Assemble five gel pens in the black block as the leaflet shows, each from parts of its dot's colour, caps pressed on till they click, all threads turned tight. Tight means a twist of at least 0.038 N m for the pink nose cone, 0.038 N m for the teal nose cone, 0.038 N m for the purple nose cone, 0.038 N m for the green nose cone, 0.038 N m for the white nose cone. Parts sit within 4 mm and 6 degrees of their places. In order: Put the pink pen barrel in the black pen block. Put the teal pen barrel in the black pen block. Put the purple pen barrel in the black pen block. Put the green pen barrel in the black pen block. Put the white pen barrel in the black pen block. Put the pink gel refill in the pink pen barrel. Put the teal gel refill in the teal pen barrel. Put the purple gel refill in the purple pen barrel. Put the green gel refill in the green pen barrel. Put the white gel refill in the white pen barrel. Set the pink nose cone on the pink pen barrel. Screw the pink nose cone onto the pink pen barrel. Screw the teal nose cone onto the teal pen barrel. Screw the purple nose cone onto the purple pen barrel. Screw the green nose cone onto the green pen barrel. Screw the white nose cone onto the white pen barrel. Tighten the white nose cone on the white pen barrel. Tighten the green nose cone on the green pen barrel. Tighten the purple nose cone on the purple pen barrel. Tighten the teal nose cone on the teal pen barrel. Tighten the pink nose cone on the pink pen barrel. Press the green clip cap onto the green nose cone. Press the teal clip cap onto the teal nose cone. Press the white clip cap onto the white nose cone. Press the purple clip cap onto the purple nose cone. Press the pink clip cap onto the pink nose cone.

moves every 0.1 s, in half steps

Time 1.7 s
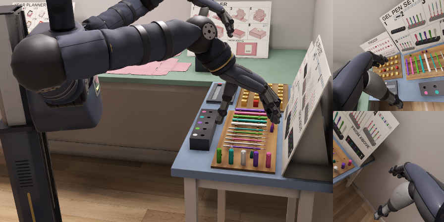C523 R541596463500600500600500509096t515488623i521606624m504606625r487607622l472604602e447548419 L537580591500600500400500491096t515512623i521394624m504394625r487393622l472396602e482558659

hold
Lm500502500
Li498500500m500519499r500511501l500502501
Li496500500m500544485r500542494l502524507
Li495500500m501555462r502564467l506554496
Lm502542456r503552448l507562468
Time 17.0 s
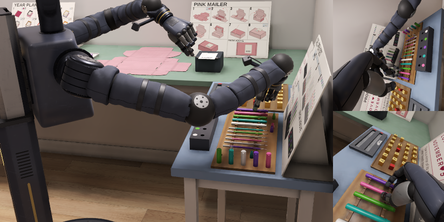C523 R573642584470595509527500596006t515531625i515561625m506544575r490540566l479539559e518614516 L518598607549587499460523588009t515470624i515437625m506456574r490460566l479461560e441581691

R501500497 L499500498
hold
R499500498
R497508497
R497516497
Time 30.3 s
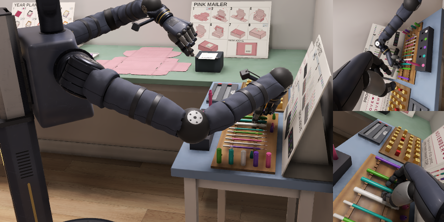C523 R569648569470595508527500596006t515532624i515562625m507544574r490540566l479539560e513619503 L518598607548587499459523588009t515470624i515437625m506456574r490460566l479461560e441582691

Ri500496500
R499500503t500504500i500496500
Rt500504500i500496500
Rt500499500i501495500
R500500500t500502499i500498499
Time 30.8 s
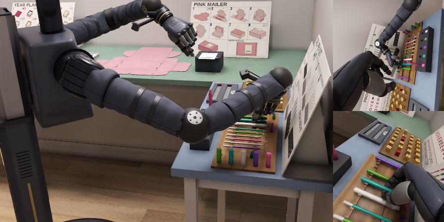C523 R569648569470595508527500596001t515534625i516557626m507544574r490540566l479539560e513619503 L518598607548587499459523588009t515470624i515437625m506456574r490460566l479461560e441582691

Rt501507498i501494498m500500498r500500499l500500499
Rt501513496i501491496m500500497r500500497l500500497
Rt502514495i502489496l501500497
Rt501513496m500500497r500500497
Ri502489496m500500497r500500497l501501497
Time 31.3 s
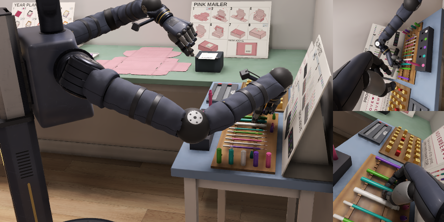C523 R569648569470595508527500596000t515536624i516557625m507544571r491540562l480539556e513619503 L518598607548587499459523588009t515470624i515437625m506456574r490460566l479461560e441582691

Rm500500497
Rm500500497r499500497
R500498500m500500497r499500497l500500498
R500494500
R498488501499500498500m500500497r500501498l500500498
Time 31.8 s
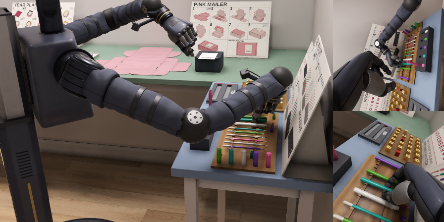C523 R569647569470595508527500596000t515537624i516557625m507544567r490540558l479540553e513619503 L518598607548587499459523588009t515470624i515437625m506456574r490460566l479461560e441582691

R492478501498494488500
R487472500494488477500
R481468500493484468500t502512496m500501498r500501499l500501499
R475468500493484468500
R470470500496484470500
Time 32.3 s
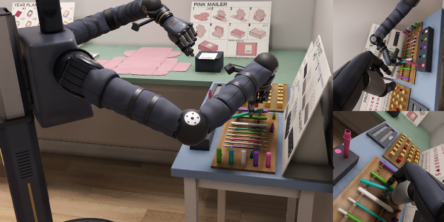C523 R565639569494600501515500599000t515537624i516557625m507545563r490541557l478541551e512618497 L518598607548588499459523588009t515470624i515437625m506456574r490460566l479461560e441582691

R468472500496484470500m500500499r500501499l500501499
R468474500498484469500e485490463
R468474498498484469500
R466476499500484470500
R466476499500484470500
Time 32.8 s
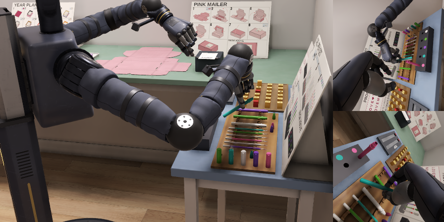C523 R557632569524597501499499600000t515537624i516557625m507545563r490542556l478542551e507616487 L518598607548588499459523588009t515470624i515437625m506456574r490460566l479461560e441582691

R466480499500484470500
R465478502502484470500
R464480500504484469500
R464482500506484468500
R464482500507484470500
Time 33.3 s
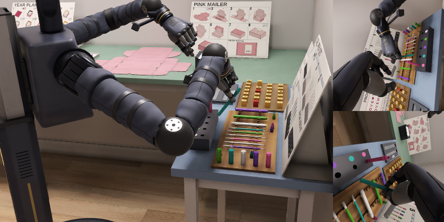C523 R548626569551585509484499599000t515537624i516557625m507545563r490542556l478542551e501613476 L518598607548588499459523588009t515470624i515437625m506456574r490460566l479461560e441582691

R463482498507484470500
R465484497507484470500
R464486500507484470500
R464488500509484471500t503513496r499501500
R464488500511484471500
